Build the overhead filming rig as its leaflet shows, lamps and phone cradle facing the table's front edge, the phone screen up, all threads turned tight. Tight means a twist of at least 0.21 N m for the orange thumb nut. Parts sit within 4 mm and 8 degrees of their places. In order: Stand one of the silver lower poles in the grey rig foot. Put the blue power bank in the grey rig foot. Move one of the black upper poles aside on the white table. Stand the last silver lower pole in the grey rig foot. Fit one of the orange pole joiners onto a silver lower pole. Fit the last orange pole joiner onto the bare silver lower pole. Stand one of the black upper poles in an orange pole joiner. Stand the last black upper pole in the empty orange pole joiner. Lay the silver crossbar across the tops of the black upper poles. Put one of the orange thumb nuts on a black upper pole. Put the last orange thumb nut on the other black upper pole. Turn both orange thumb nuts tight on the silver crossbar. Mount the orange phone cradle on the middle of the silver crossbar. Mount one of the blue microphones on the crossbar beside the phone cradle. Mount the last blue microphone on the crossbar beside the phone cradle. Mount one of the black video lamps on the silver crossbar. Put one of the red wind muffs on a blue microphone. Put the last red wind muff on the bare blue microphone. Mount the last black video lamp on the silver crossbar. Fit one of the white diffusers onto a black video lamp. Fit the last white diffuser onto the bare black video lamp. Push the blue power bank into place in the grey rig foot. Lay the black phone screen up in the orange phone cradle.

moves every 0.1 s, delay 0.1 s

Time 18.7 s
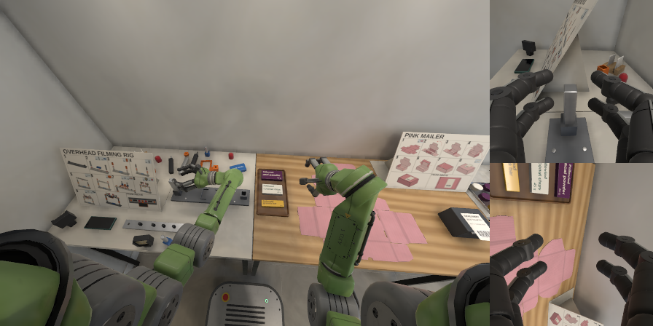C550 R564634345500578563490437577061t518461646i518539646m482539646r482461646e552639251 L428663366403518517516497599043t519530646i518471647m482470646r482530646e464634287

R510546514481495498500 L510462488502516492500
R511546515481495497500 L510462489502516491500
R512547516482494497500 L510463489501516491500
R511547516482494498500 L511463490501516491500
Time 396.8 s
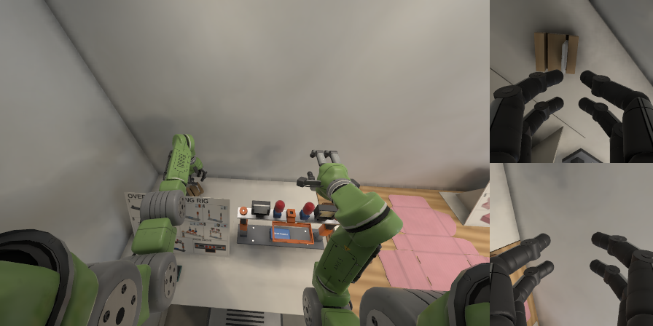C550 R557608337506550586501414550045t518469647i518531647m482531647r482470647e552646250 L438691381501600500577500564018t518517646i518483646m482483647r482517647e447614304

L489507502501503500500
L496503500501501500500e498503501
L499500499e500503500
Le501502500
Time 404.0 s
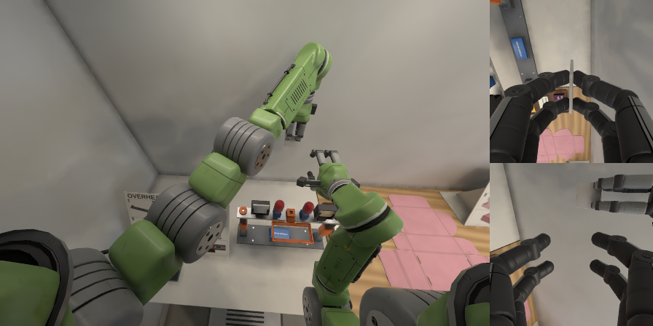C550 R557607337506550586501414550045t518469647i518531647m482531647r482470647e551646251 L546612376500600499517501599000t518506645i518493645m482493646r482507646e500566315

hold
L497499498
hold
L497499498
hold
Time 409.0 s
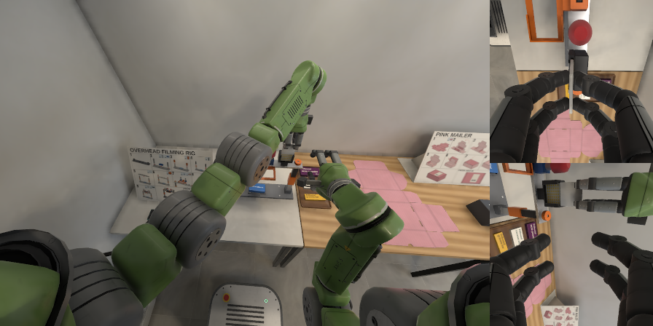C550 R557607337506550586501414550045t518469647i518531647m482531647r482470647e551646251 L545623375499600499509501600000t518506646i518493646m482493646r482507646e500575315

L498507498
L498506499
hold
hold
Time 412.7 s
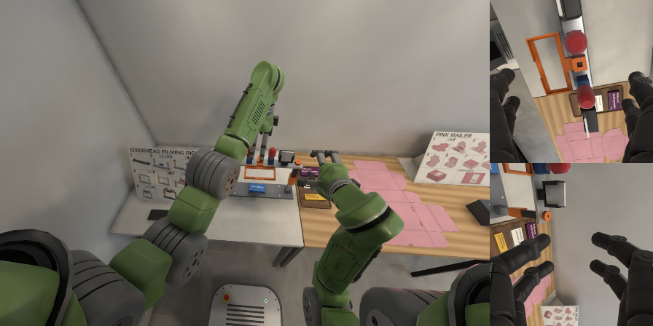C550 R557607337506550586501414550045t518469647i518531647m482531647r482470647e551646251 L512622376501600500534500594126t518574647i518427646m482427647r482573647e480582310

L443494499499513501500i500499500e472498494
L443495499499513501500e472500495
L444498499500513501500t500499500e474501494
L446502497500513500500e475504494
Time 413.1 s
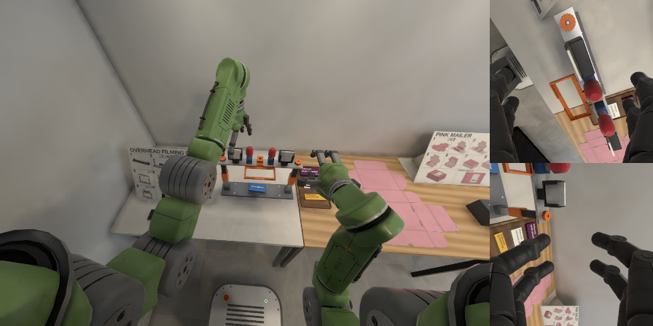C550 R557607337506550586501414550045t518469647i518531647m482531647r482470647e551646251 L488620377500600500552500586126t518575646i518426646m482427647r482574646e468582306

L449509495500512500500e477509492
L452514493500512501500e479511491
L456520491500513501500e481517490
L459526489500513501500
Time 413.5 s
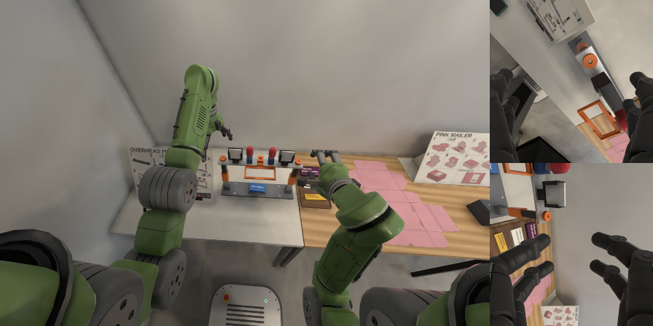C550 R557606337506550586501413550045t518469647i518531647m482531647r482470647e551645251 L467626374500600500567500574126t518574646i518426646m482427647r482574646e458587301

L462533486500512501500
L464537485500512500500
L464540484500512500500
L465540484500512500500
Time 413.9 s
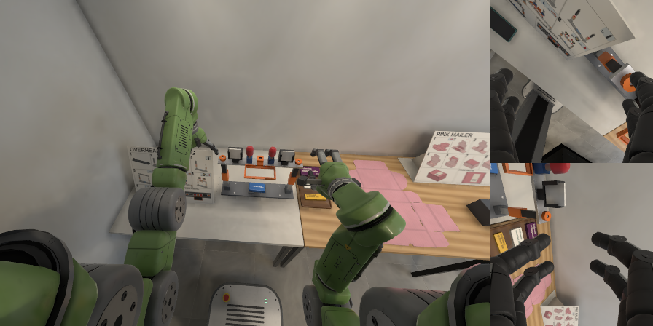C550 R557606337506550586501414550045t518469647i518531647m482531647r482470647e551645252 L451641369500600500580500560126t518574646i518426646m482427647r482574646e451598294

L465540484500513501500
L465540484500513501500
L465540484500512500500
L465540484500512500500
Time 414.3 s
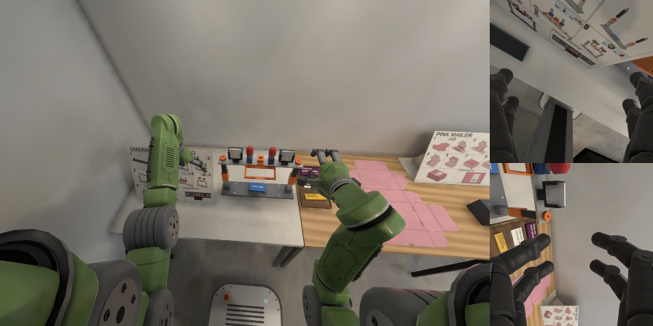C550 R557606337506550586501414550045t518469647i518531647m482531647r482470647e551645252 L437657363500600500589500546126t518574646i518426646m482427647r482574646e448606289

L465540484500512501500
L465539484501512501500
L465540484501513500500
L466540484500513500500
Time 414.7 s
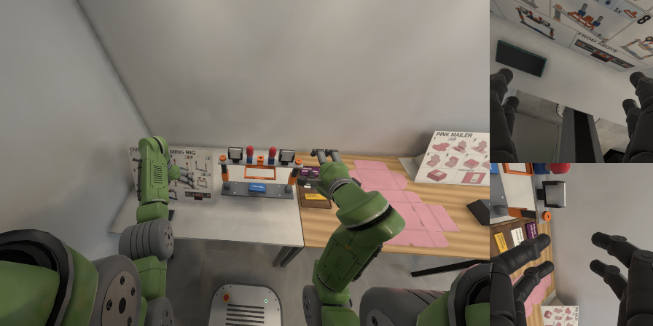C550 R557606337506550586501414550045t518469647i518531647m482531647r482470647e552645252 L420677356501600500597499526126t518574646i518426646m482427647r482574646e442615282

L466539484500512501500
L465539484501512501500
L465540484501512501500
L466539484501512501500
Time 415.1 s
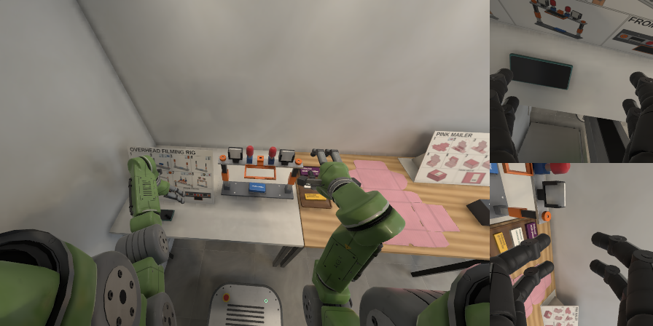C550 R557606337506550586501414550045t518469647i518531647m482531647r482470647e552645252 L405694349501600500600499508126t518574646i518426646m482427647r482574646e438621281

L470533487501511500500
L476526489500509500500
L484518492500506501500
L491511495501503501500
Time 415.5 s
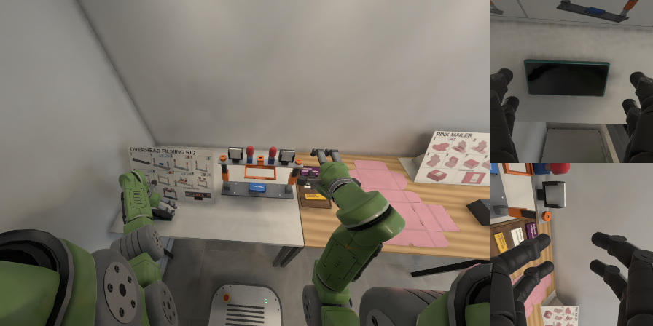C550 R557606337506550586501414550045t518469647i518531647m482531647r482470647e552645252 L394707345501600499600499494126t518574646i518426646m482427647r482574646e433624282

L496504497
hold
hold
hold
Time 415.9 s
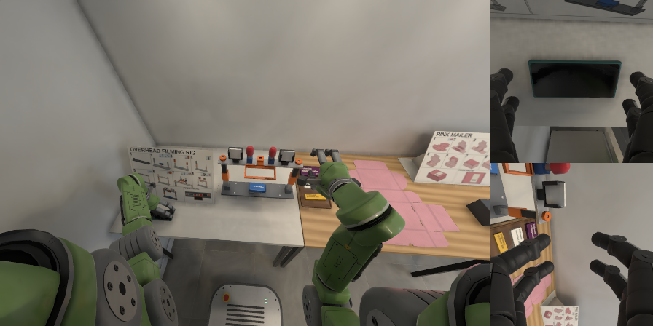C550 R557606337506550586501414550045t518469647i518531647m482531647r482470647e552645252 L393708345500600500600500493126t518574646i518426646m482427647r482574646e432625281

hold
hold
L502499499
L503499500
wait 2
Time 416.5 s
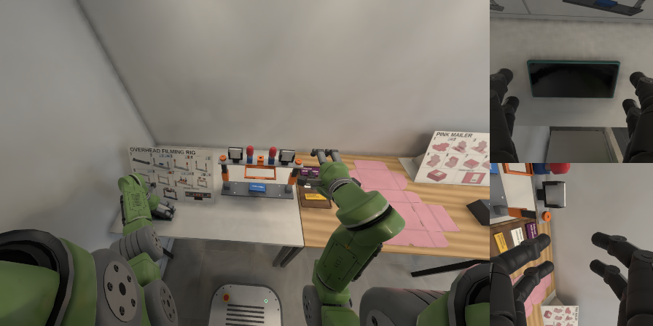C550 R557606337506550586501414550045t518469647i518531647m482531647r482470647e552645252 L394708345500600500600500493126t518574646i518426646m482427647r482574646e433625281

hold
R500511501497498498500t500496500i500503500m500504500r500496500e499499487
R498525503494496496500t500491500i500509500m500509500r500490500e499499478
R497537504492494494500t500486500i500514500m500514500r500485500
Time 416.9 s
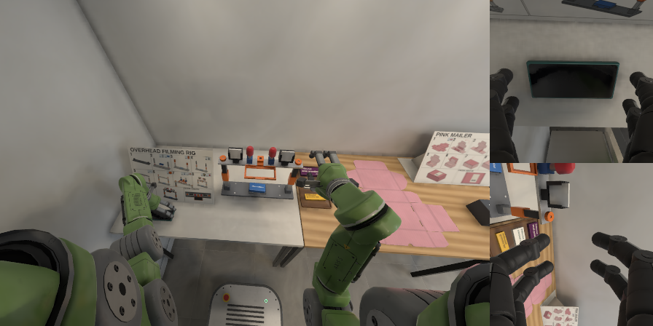C550 R557613338505554584497416554051t518466647i518533647m482534647r482467647e551646247 L393709345500600500600500493126t518574646i518426646m482427647r482574646e433625282

R496546506490493492500t500483500i500518500m500517500r500482500
R496550507488492492500t500482500i500519500m500519500r500481500
R496551507488492492500t500482500i500519500m500519500r500481500
R496551507488492492500i500513499
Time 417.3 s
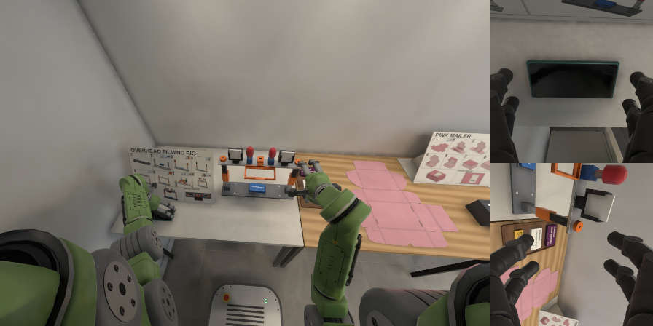C550 R555634341504567575481427566094t519445647i518555647m482554647r482445647e551648241 L393709345500600500600500493126t518574646i518426646m482427647r482574646e432625282

R496550507488492492500
R495550507488492492500m500503499
R495550507488492491500
R495550508488491491500
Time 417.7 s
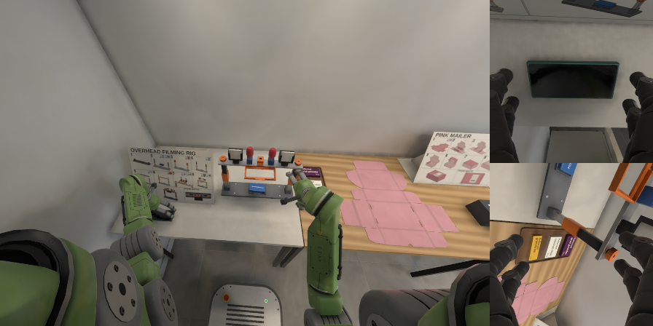C550 R553654344504577563466442574107t519438647i518562646m482562647r482438647e551649240 L393709345500600500600500493126t518574646i518426646m482427647r482574646e433625282

R494549510490491491500
R492547514493489489500
R489544517495487486500
R486541522498485484500
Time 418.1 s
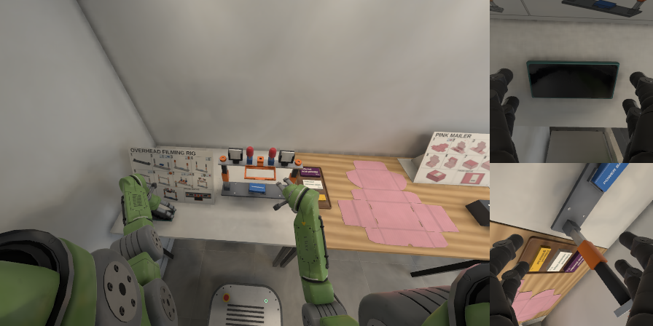C550 R549678350510585552443461573107t519438647i518562646m482562647r482438647e551650245 L393709345500600500600500493126t518574646i518426646m482427647r482574646e433625282

R483538526502484483500
R479532527505482483500
R476527527506481483500
R473520526508480484500
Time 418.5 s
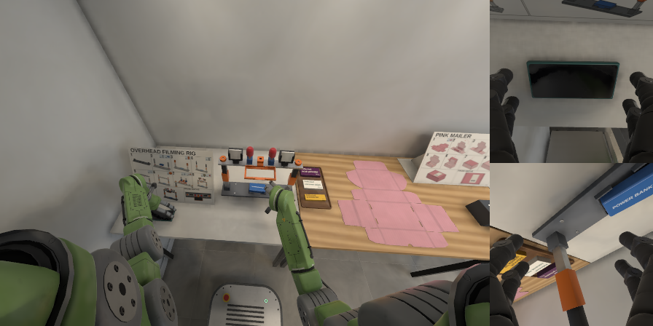C550 R542692361516580558421475557107t519438647i518562646m482562647r482438647e550650249 L393709345500600500600500493126t518574646i518426646m482427647r482574646e433625281

R470515525509480485500
R468510523510479486500
R468507522511479488500
R471504519510481490500
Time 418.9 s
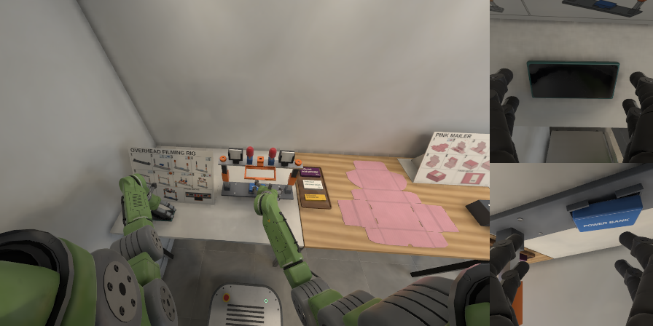C550 R527699373513567574403492524107t519438647i518562646m482562647r482438647e547650255 L394709345500600500600500493126t518574646i518426646m482427647r482574646e433625281

R476503515508485492500
R484501511505490494500
R491500506503494497500
R496500502502497499500
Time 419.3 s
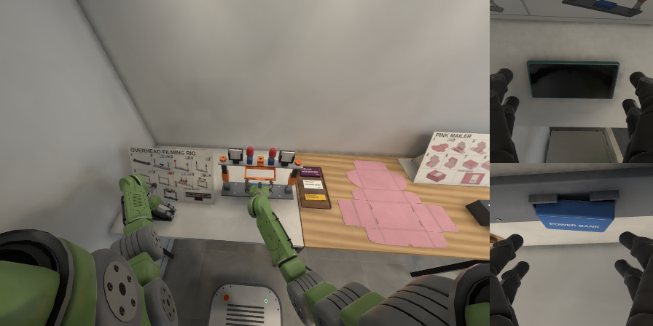C550 R519700379506560580400500508107t519438647i518562646m482562647r482438647e545650258 L394709345500600500600500493126t518574646i518426646m482427647r482574646e433625281

hold
hold
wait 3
R502498499
hold
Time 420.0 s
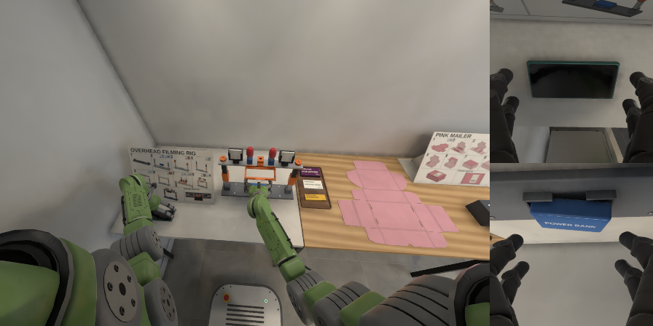C550 R519700379506559581400500507107t519438647i518562646m482562647r482438647e545650258 L394709345500600500600500493126t518574646i518426646m482427647r482574646e433625281

hold
hold
R501506503
R502512506
R502514507
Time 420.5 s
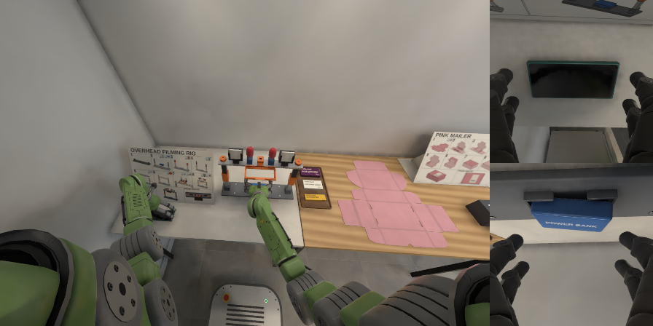C550 R519702380506559581400500507107t519438647i518562646m482562647r482438647e544649260 L394709345500600500600500493126t518574646i518426646m482427647r482574646e433625281

R502514506
R502510504
R503506501
R504502499
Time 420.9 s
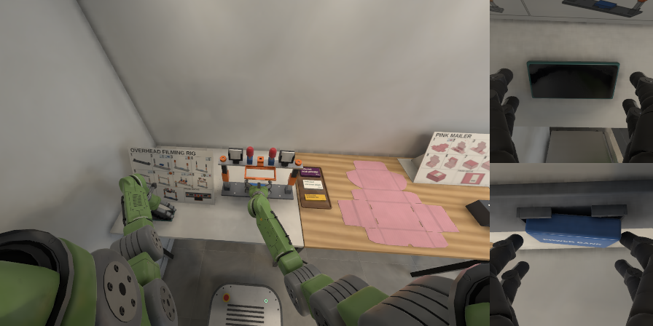C550 R519707383506559581400500507107t519438647i518562646m482562647r482438647e543649263 L394709345500600500600500493126t518574646i518426646m482427647r482574646e433625281

R504500499
R504499499
R504499499
R502499499
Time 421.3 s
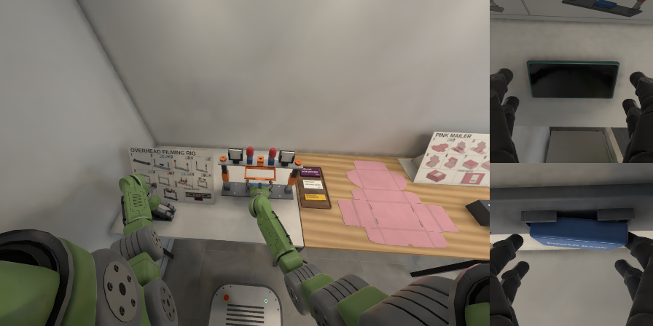C550 R521707383506559581400500507108t519438647i518562646m482562647r482438647e544649263 L394709345500600500600500493126t518574646i518426646m482427647r482574646e433625281

R500498499
R497498499
R496498499
R497499499
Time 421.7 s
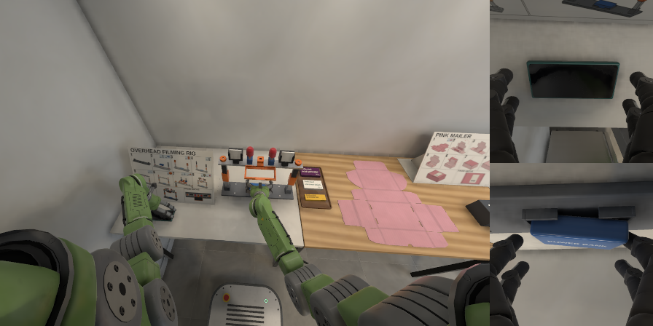C550 R520707383506559581400500507108t519438647i518562646m482562647r482438647e544649263 L394709345500600500600500493126t518574646i518426646m482427647r482574646e433625281

hold
hold
hold
R503499499
R505500499
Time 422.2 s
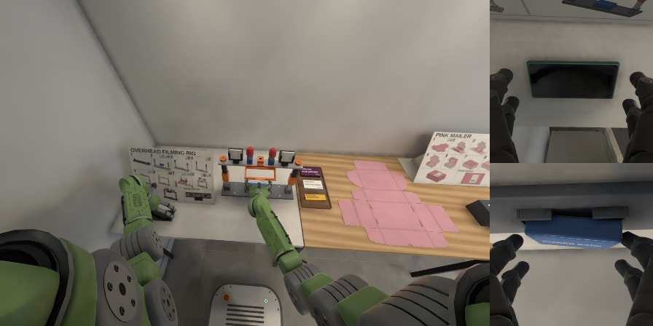C550 R520707383506559581400500507108t519438647i518562646m482562647r482438647e543649263 L394709345500600500600500493126t518574646i518426646m482427647r482574646e433625281

R505500499
R504500499
R503500499
R503500499
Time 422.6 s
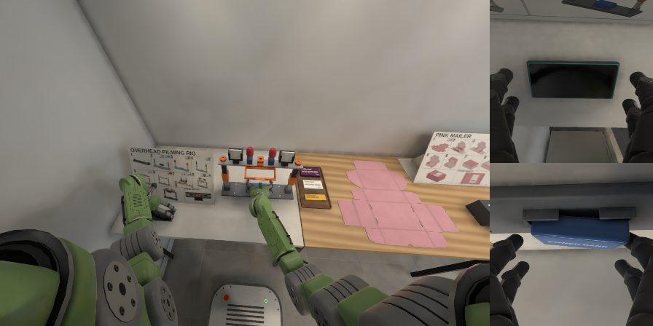C550 R521707383506559581400500507108t519438647i518562646m482562647r482438647e544649263 L394709345500600500600500493126t518574646i518426646m482427647r482574646e433625281

hold
hold
hold
R501500499
R500501499
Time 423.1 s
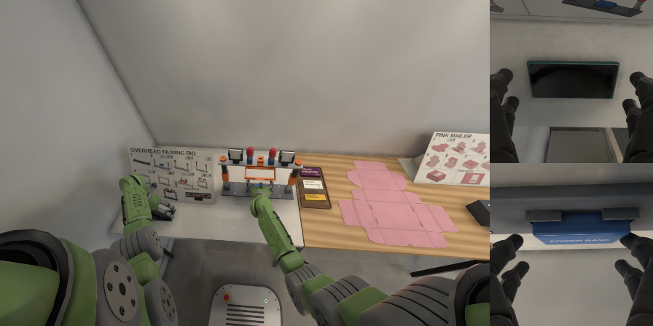C550 R522707383506559581400500507108t519438647i518562646m482562647r482438647e544649263 L394709345500600500600500493126t518574646i518426646m482427647r482574646e433625281

R499501499i500499501
R498500499
R497499499
R496498499
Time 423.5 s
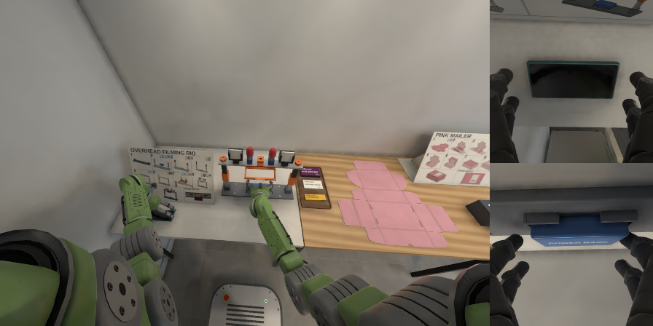C550 R521708383506559581400500507108t519438647i518562647m482562647r482438647e544649263 L394709345500600500600500493126t518574646i518426646m482427647r482574646e433625281

R497498499
hold
Ri500501500
hold
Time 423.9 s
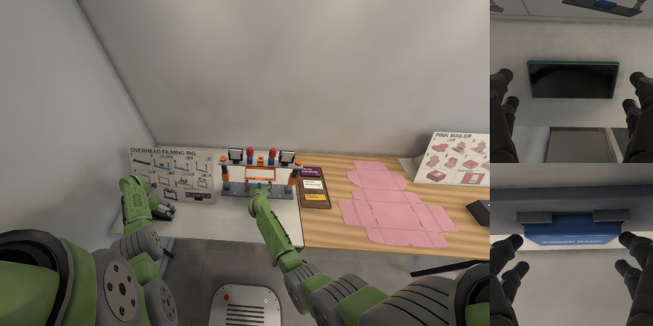C550 R520708383506559581400500507108t519438647i518562647m482562647r482438647e543649263 L394709345500600500600500493126t518574646i518426646m482427647r482574646e433625281

R501498498
R501493494
R500487488
R502480479
R504474471
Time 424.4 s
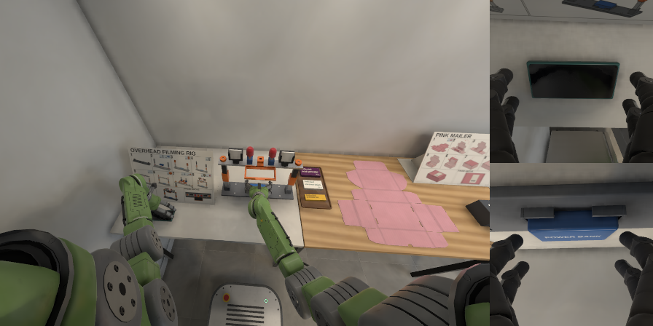C550 R520704379506559580400500507108t519438647i518562647m482562647r482438647e545650257 L394709344500600500600500493126t518574646i518426646m482427647r482574646e433625281

R507469464
R509466460
R510466458
R510466457
